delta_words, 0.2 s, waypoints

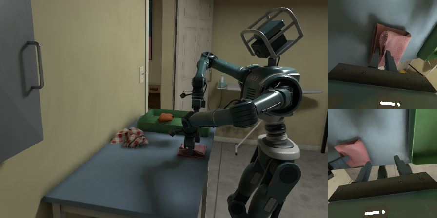R 184 436 1456, -3 99 -14, 21 14 97, 65. L 141 525 1264, 10 87 49, 19 -50 85, 17. Base. Camera 561, 0 25 97, 100 -2 0

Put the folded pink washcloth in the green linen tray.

R left 1 near 4 L left 1 up 8 near 7 tipaway 0 open 9 B500500500
